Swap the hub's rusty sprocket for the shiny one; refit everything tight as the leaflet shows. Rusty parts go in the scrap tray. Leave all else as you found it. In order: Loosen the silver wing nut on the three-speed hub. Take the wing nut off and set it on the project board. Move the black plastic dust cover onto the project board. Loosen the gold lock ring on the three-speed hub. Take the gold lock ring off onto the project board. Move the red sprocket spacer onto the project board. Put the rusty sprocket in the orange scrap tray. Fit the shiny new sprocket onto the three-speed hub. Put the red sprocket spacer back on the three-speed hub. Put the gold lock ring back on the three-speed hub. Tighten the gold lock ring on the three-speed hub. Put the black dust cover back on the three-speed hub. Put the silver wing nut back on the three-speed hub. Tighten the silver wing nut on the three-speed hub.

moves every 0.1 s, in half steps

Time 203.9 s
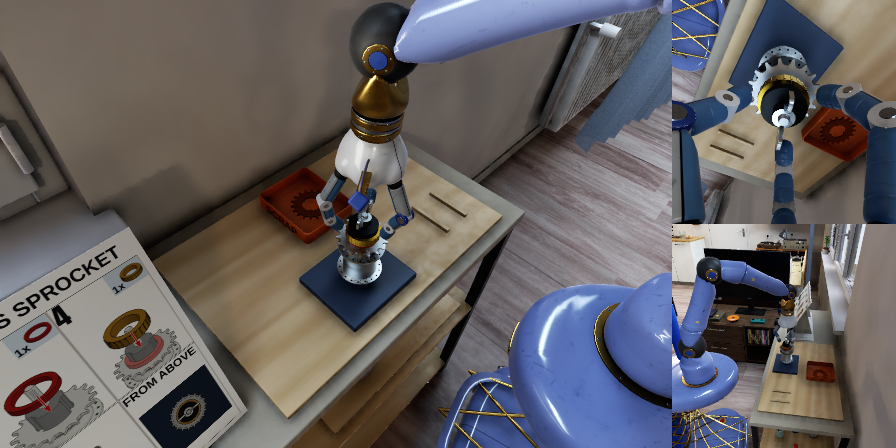C549 R514616357500600500420500560061t500462646i533519647m467519647e586523334

R500498500500392500500
R500500500501394501500
R500500500501394501500
R500500500503392500500
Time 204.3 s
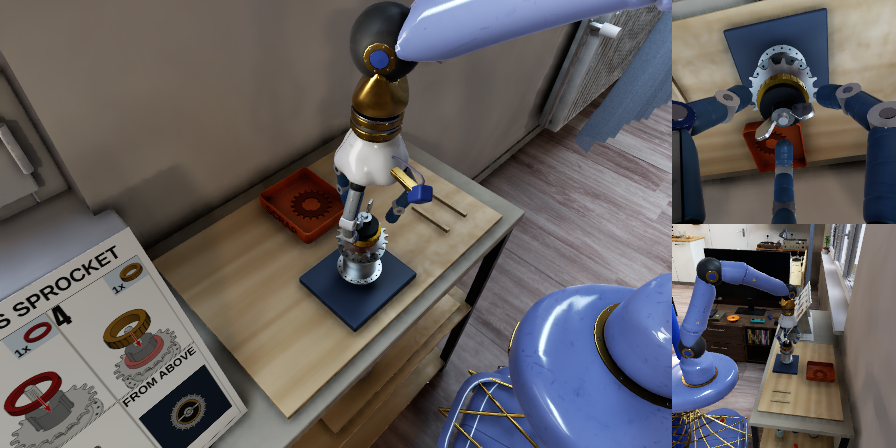C549 R513615357499600500401499484061t500462646i533519647m467519647e587523337

R500500500501392499500
R500500500500394500500
R500500500500394500500
R503500500501394501500
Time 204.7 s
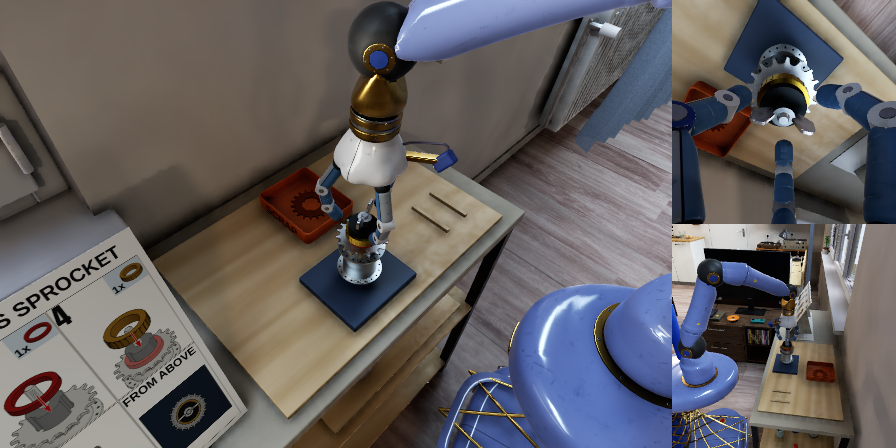C549 R513616357500600500444500417061t500462646i533519647m467519647e587524339

R500498500501392501500
R500498500501392501500
R500500500501394501500
R501500499501394501500e505504521
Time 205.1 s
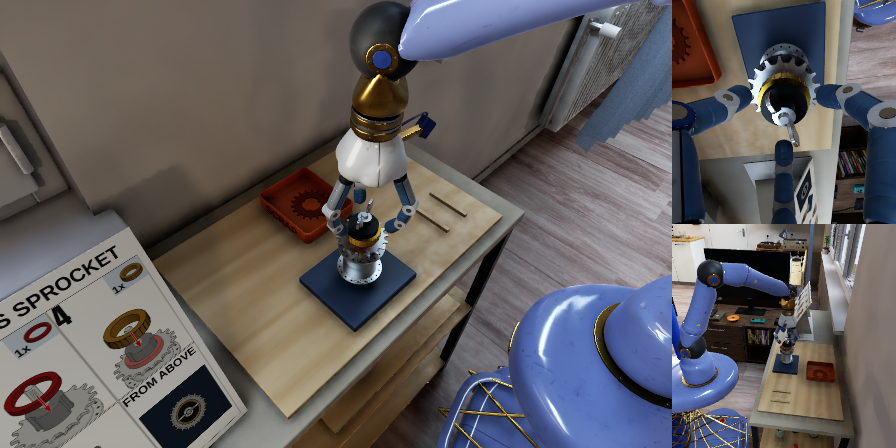C549 R513615357500600500522500402061t500462646i533519647m467519647e588524342

R500500500503392500500
R501500501501394501500
R500498500500402500500
R500498500500438500500
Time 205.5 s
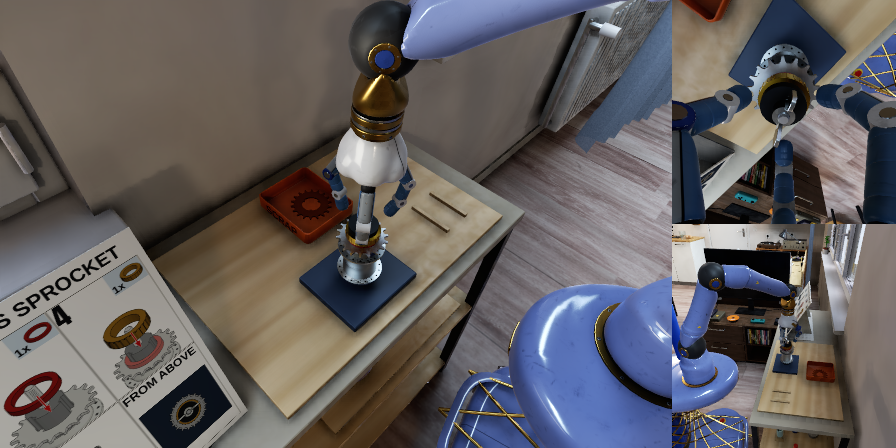C549 R513615357500600500582500443061t500462646i533519647m467519647e589525346

R500500500500478500500
hold
R500500500
Rt500502500i497499500m503499500
R500500500500502500500t500504500i495498500m504498500
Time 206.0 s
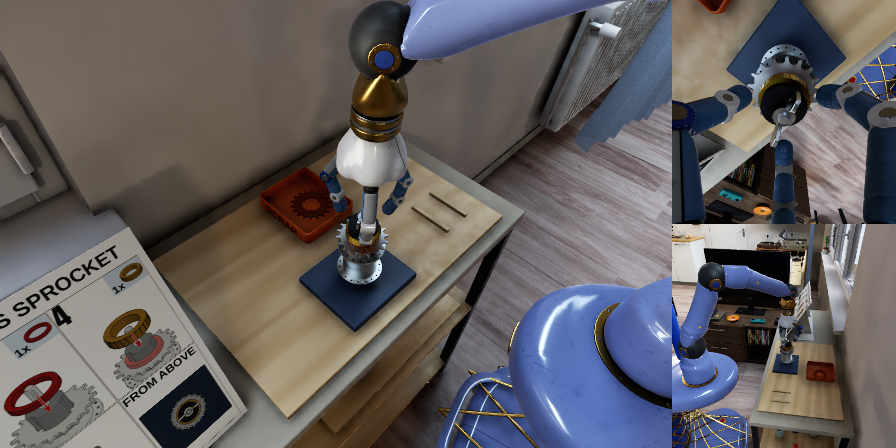C549 R513615357500600500585500447060t500462646i533519647m467519647e589525347

R500500500500504500500t500504500i495497500m504497500
R500500500500504500500t500504500i496497500m504497500
R500498500500504500500t500504500i496497500m504497500
R500498500500506500500t500504500i496497500m504498500
